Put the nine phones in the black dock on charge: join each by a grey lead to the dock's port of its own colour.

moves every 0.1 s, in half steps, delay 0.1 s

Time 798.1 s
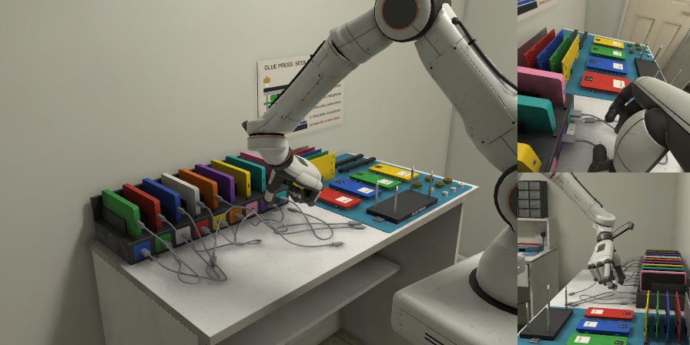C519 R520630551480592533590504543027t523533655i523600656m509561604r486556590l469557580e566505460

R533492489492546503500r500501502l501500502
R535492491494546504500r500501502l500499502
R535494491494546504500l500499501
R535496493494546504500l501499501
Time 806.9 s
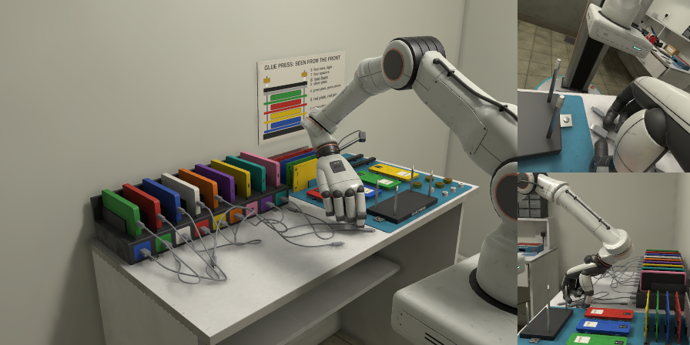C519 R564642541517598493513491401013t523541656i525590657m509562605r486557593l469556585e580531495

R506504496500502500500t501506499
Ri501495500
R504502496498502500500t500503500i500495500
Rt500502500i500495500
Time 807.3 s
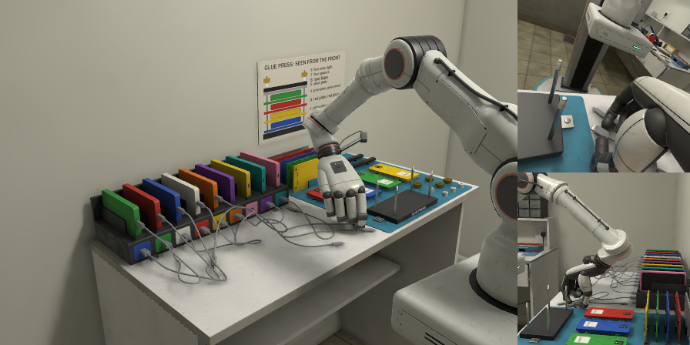C519 R565643540517598493512491401005t524547654i526584657m509562605r486557593l469556585e580531495

Rt500503500i500495500
Rt500499500i500498499
R500504498t501501499i501497498m500500498r500500498l501500498
Rt501504498i501495497m500499495r500500496l501501496
Ri501495497r500500496
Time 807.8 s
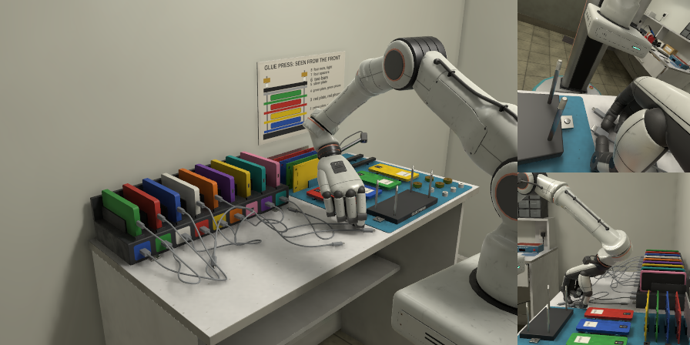C519 R565643540517598493511491401003t524548654i526581657m509562605r486557593l470556584e580532495

Rt500506498i501493497m500500495r500500496l501501496
Ri501494498m500500495r500500496l501501497
Rr500500496l500501497
R500490500502492500500t500508498i501493497m500500496r500501496l500500497
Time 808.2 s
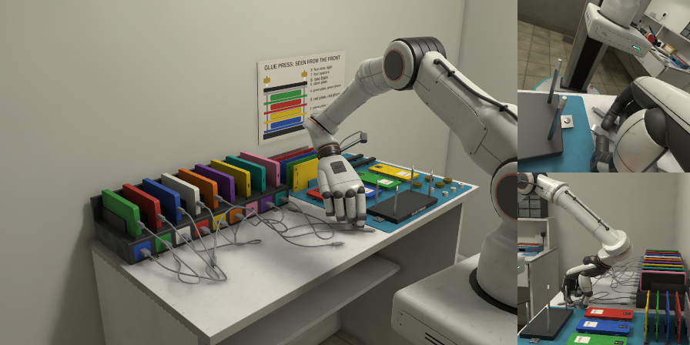C519 R565643540517598493511491401002t525548654i526580656m509561598r486557587l470557579e580532495

R496472504506478500500m500500496r499501496l500501497
R489462509506470502500t501508497i502492497m500500496r499501496l500501497
R485466513504468500500t501509496i501491496m500501497l500501497
R482478519502466500500m500501497r500502497l500501497
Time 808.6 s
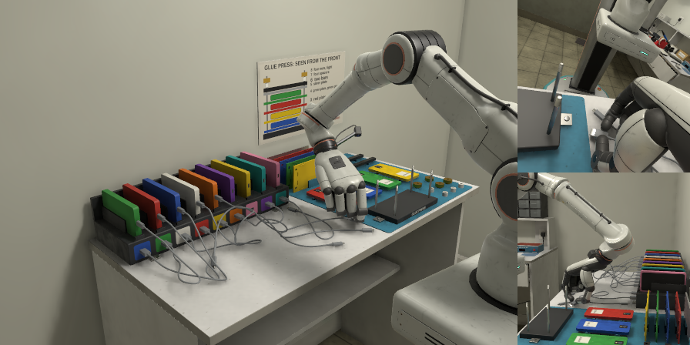C519 R563638542516599498524494403001t524549655i526580657m509561592r486558582l469558575e578528492

R478482520500466500500
R478484522500464498500m500502498r500502499
R480488521500466498500
R480490521502466500500
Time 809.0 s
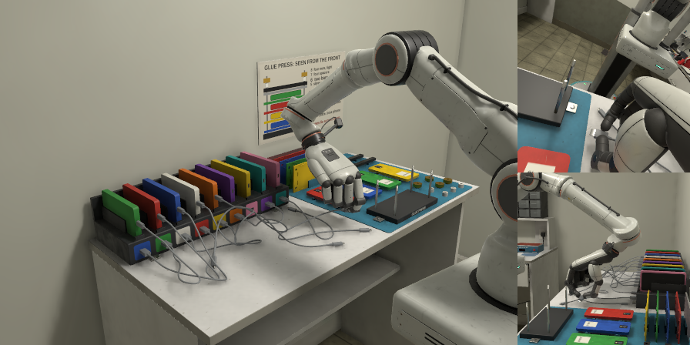C519 R559634547516599503549494413001t524549655i526580657m509563589r486560580l469559572e573529490

R482492519502466500500
R481492517502466500500
R479492514502466500500
R477492512502466500500
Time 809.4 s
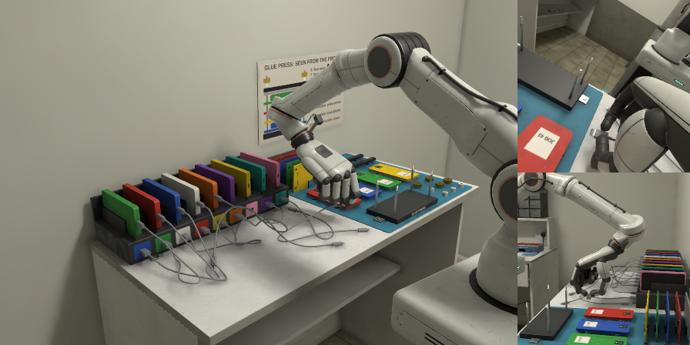C519 R554633551514599507569495428002t524549655i526580657m509564589r486560580l469559572e569529488

R479494512502466500500
R477494510502466502500
R477494510502466502500
R475494508502466500500
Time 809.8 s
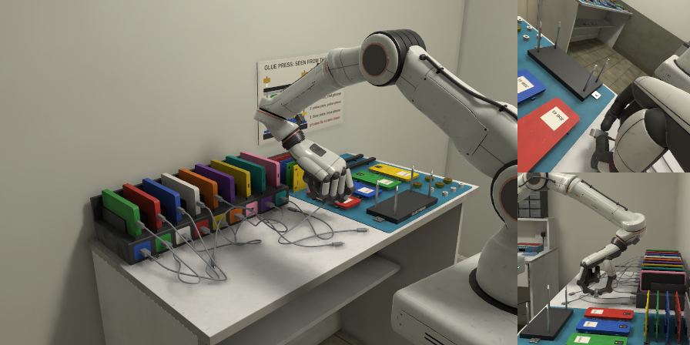C519 R549632555511599511585496448002t524549655i526580657m509564589r486560580l469559572e566527484

R477496506502468500500
R478496504500468500500
R480496502500466500500
R478498500500466500500
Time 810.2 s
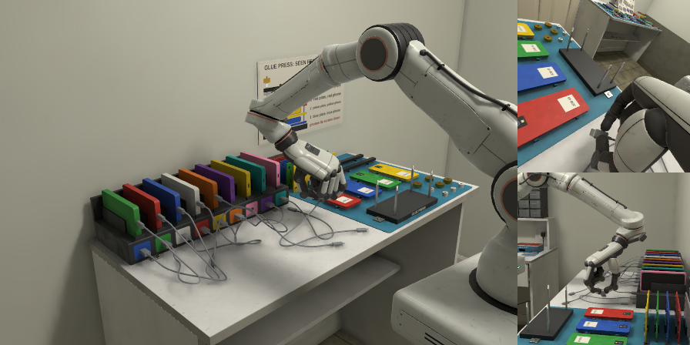C519 R543631556508599514596496471002t524549655i526580657m509564589r486560580l469559572e564524480

R476498498502466502500
R476498498502466502500
R476498494500466500500
R475498492500468500500
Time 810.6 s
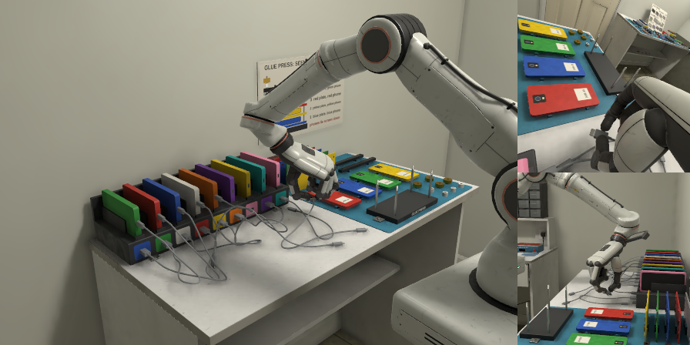C519 R538631557504599515600496497002t524549655i526580657m509564589r486560580l469559572e563519475

R473498490500468500500
R473498488502466500500
R473498486502466502500
R471498484500466502500
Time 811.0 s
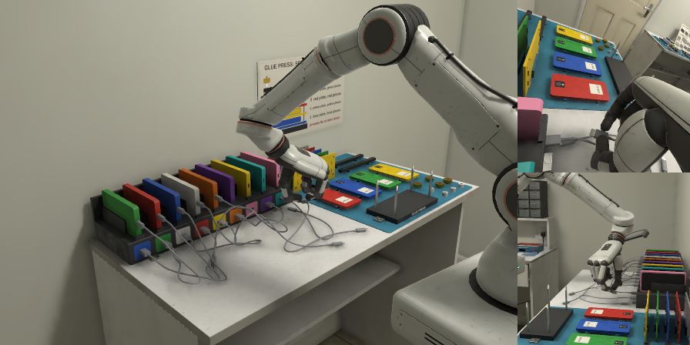C519 R531631555501599516597496522002t524549655i526580657m509564589r486560580l469559572e562515470

R471498482500466500500
R472500478500466500500
R470500476500466502500
R466504473500466502500
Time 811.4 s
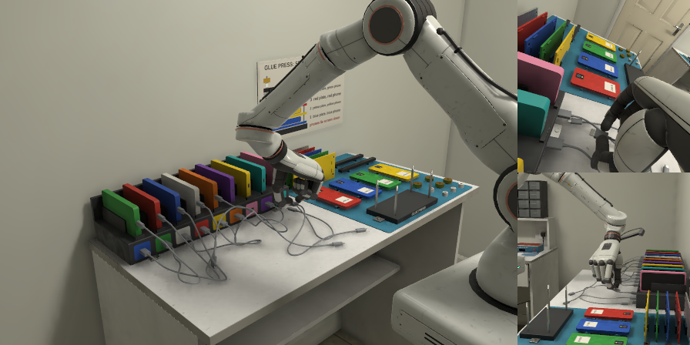C519 R524631551496599516588496547002t524549655i526580657m509564589r486560580l469559572e563510465

R462508469500468500500
R459514463500468500500
R455516456500470502500
R467514465500480502500
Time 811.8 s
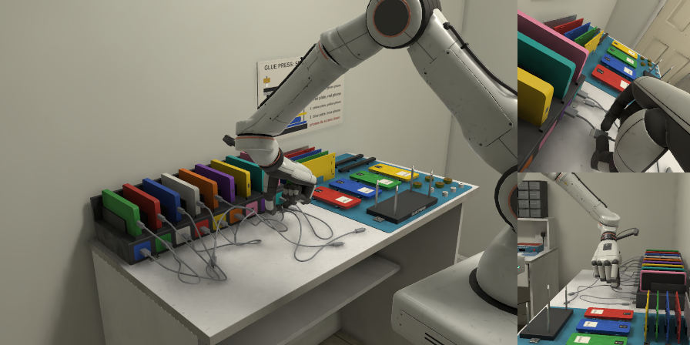C519 R515634544493599514574496567002t524549655i526580657m509564589r486560580l469559572e563507460

R487506483i502492497r499501499
hold
R504498500
hold
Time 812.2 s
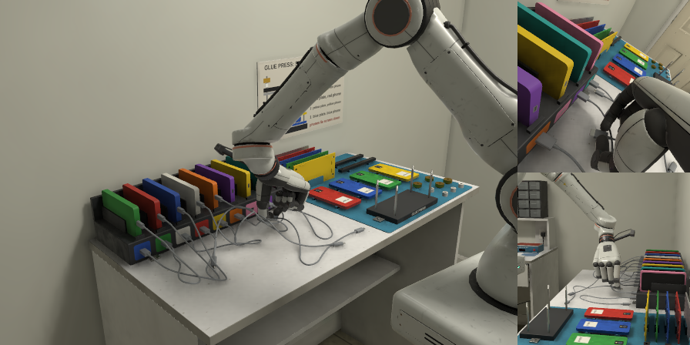C519 R511636539491599513567496574002t524549655i526580658m509564589r485561579l469560572e562507457

R502498500
R498498506502502504500t503517492i502485491m500500502r500500502l501499502
R489498515505508508500t504526486i504476484
R482500521511514513500t505529483i505473481r500500501l501500501
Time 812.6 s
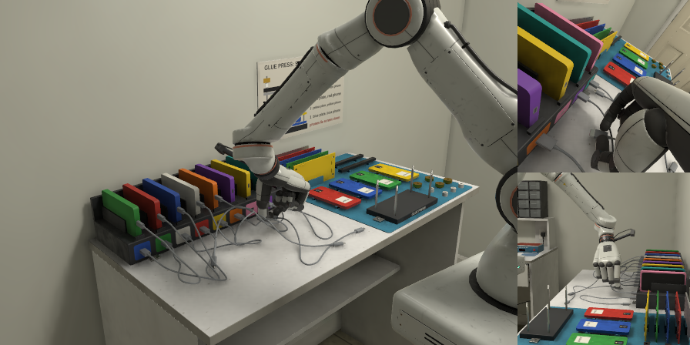C519 R510636540490599514568497573002t524549655i526580658m509564589r485561580l469559572e562507458

R480500521513520517500t505531482i506472481m500500499r500500499l500500499
R480500521515520519500r500501498
R482500519513518519500l500500499
R485500517509512515500
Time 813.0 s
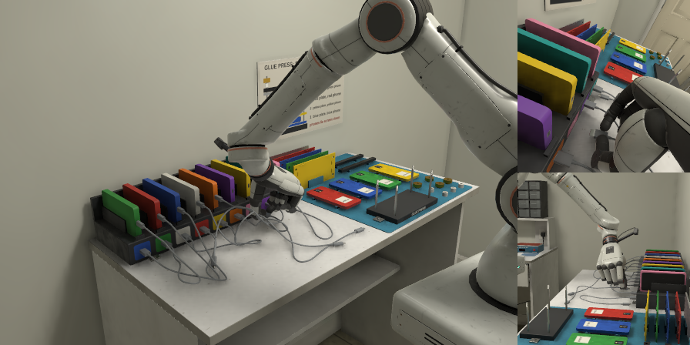C519 R505636545481595524577499564001t524549655i526580658m509564590r486561580l469559573e559510459

R491498513506506506500
R497498508
R500498502t505527485i505475483m500501499r500501499l501501499
Rt504523488i504479487m500501497r500501497l500501498
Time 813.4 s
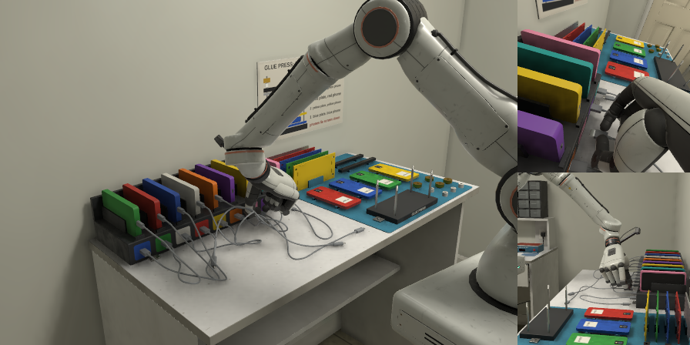C519 R502636548477593529581501559001t524549655i526580658m509564589r486561580l468559572e558512460

Rt504518491i503482490m500501497l500501498
Rt504515492i503485491m500500499
R498496504500498504500r499500500l501500501
R491496509501496508500
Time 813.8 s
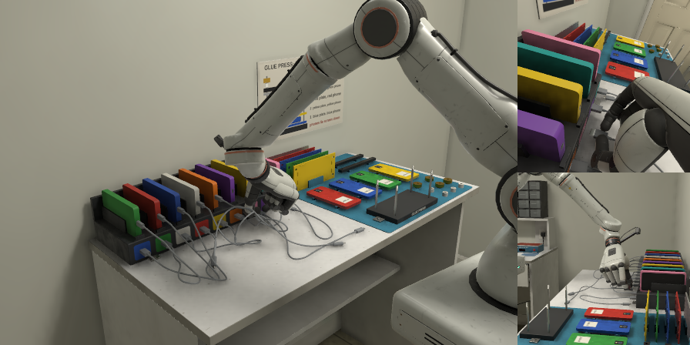C519 R502636548477593529581501559002t525549655i526580658m510565586r486562577l468560570e558512460

R491496511501496508500t501516492i502486492m500499502r500500501
R493496507
R496496506
R498498504
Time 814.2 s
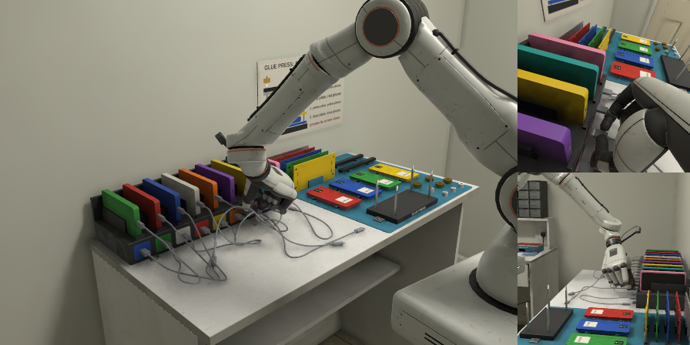C519 R500636550472592529579505561002t525549655i526580658m510564588r486562578l468560571e558511461

R498498504
Rt503519491i504483490r500500501l501499501
R500498502t503521489i504480488
Rt504523487i502477485
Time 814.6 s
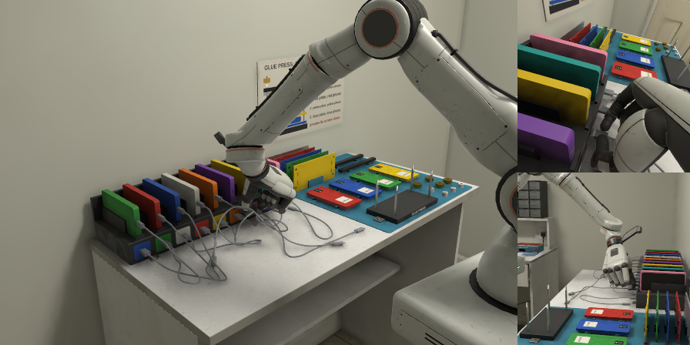C519 R500636551472592529579505561001t524550655i528580658m510564589r486562579l468560571e558512461

Rt505525486i500474482
Rt507523487i503475483r499500499
Rt506519490i503478486m500501498r499501498l500501498
Rt506516492i503482488r499501497
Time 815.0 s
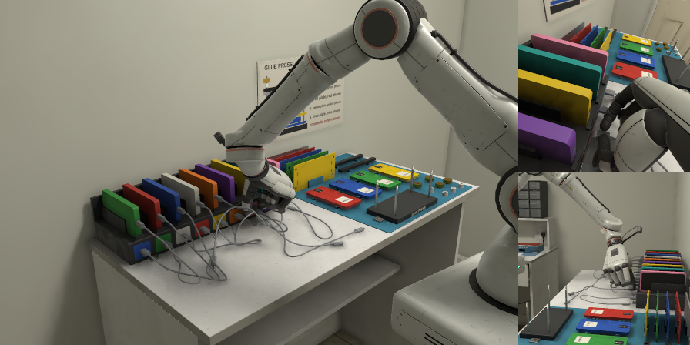C519 R499635551472591529579505561000t522551655i526581659m510564589r486562579l469559572e558512461

Rt504514493i503484490m500501499r500500499l500501499
Rm500500501l501500501
Rt502515493i503483490r500500501
Rt502519491i504480488r500500501l501499501
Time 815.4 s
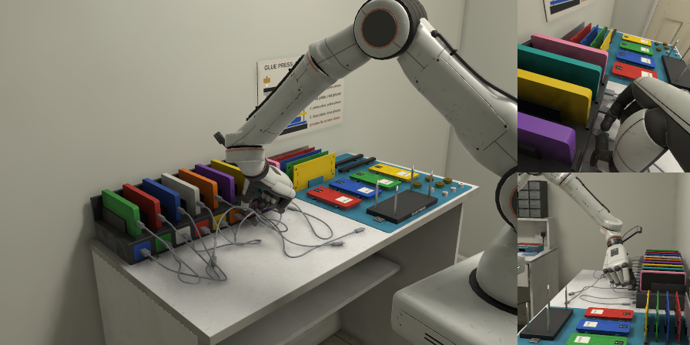C519 R499636551472592529579505561002t525550655i525580659m509565587r486562578l468560571e558512461

R504498498t503522488i505477484m500499501
R506498494t504525486i506474482
R509498491t504527485i505472480
R511498489
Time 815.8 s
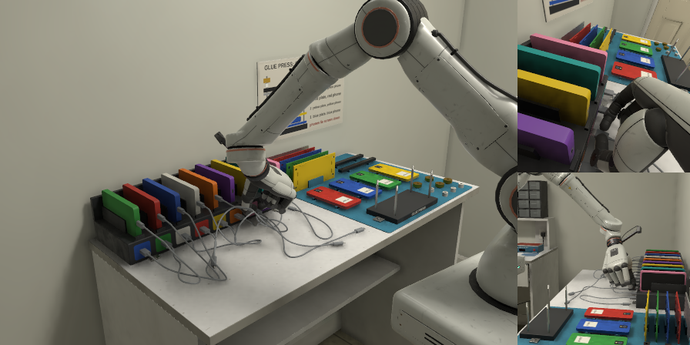C519 R500635551472591529579505561001t526550655i526580659m510564589r486562579l468560572e558511461

R511498489
R511498491
hold
R504498498
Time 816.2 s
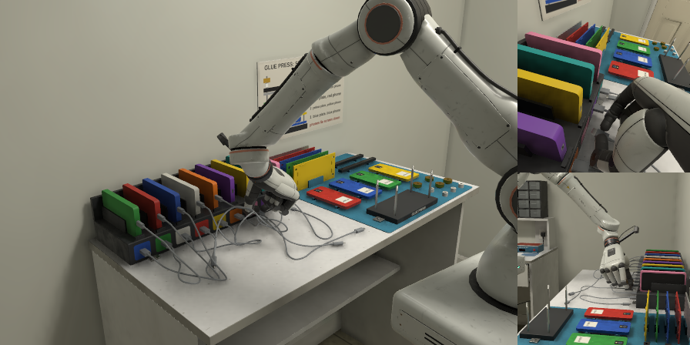C519 R502636549472591529579505561001t526550655i526580659m510564589r486562579l468559572e559510460

hold
hold
R500498500502492496500
R496496504505482492500
R496496504507480491500t503528484i507471479
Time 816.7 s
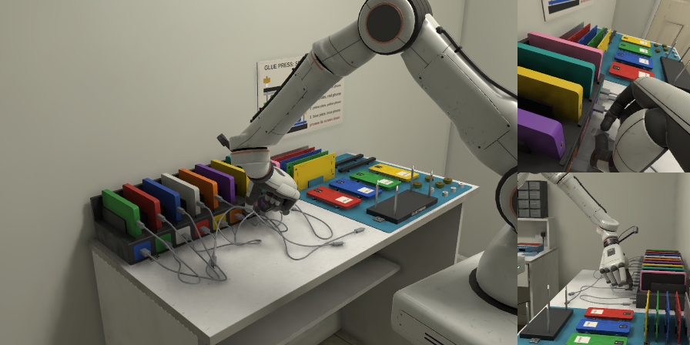C519 R501636549473592529577502564001t526550655i526580659m510564589r486562579l468559572e559510460

R498496504507482491500t503529483i507470478
R496498504504488494500
R498498506
hold
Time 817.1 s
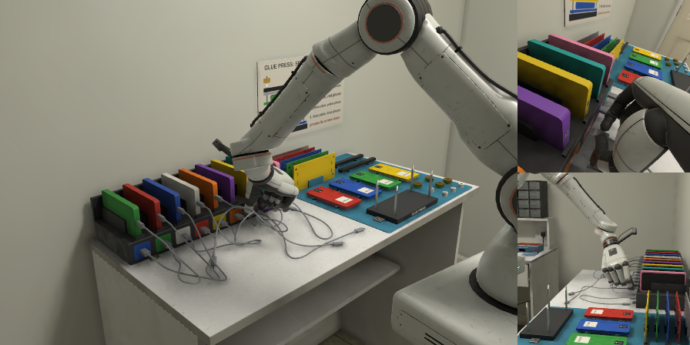C519 R500635550475592529569496572001t526550655i526580659m510564589r486562579l468559572e559510459

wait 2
R500498500
R498498502
R498498504
R500498504
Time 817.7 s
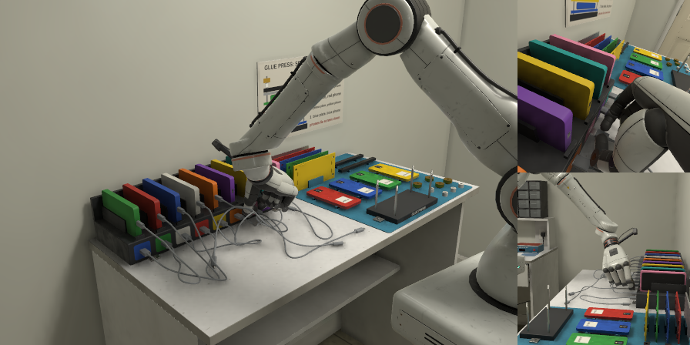C519 R500635550475592530569496572001t526550655i526580659m510564589r486562579l468559572e559510460

R500498504
R500498502
R498498504
R498498504500500500500
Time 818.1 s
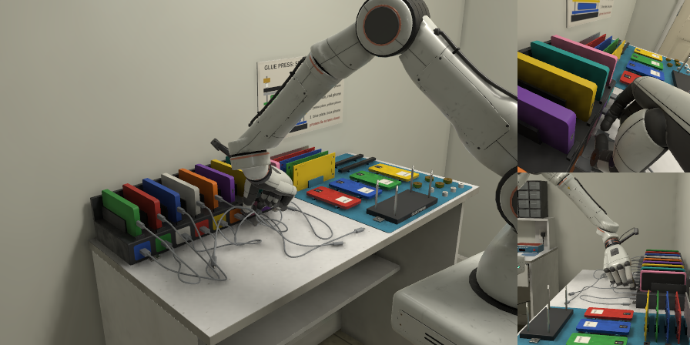C519 R499635551475592529569496572001t525550655i526580659m510564589r486562579l468559572e559511460

hold
hold
R496498504502500498500
R494498506504500496500
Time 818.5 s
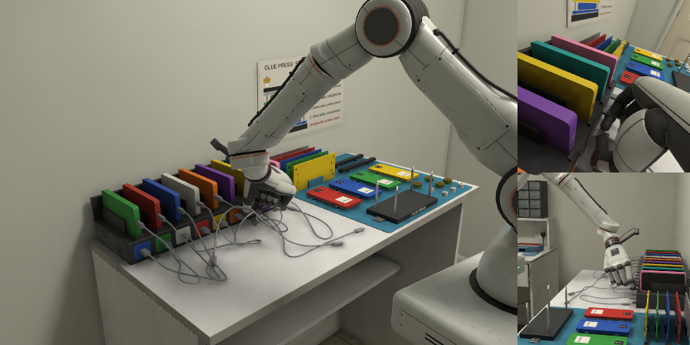C519 R499635551475592529569496572001t525550655i526580659m510564589r486562579l468559572e558511460

R494498506504500496500
R494498506504498496500
Rt504529484i507469477
R494498504
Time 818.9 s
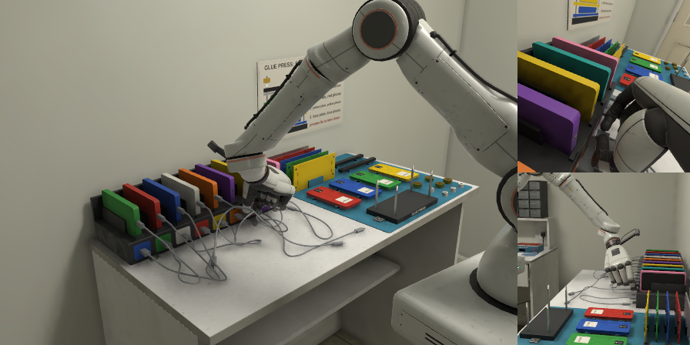C519 R499635552478592532569492572001t524550655i525581659m510564589r486562579l468559572e557512460

R494498504500500500500
hold
R496496500
hold
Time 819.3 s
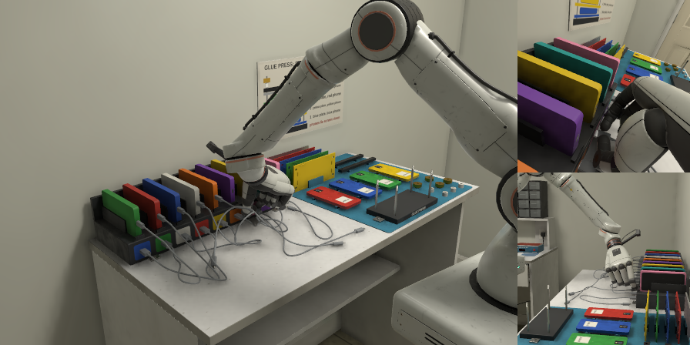C519 R499636553479592532569491572000t522550655i526581659m510564589r486562579l468559572e556513461

hold
R494496500500504500500
R494496500500510500500
R492496497502512500500
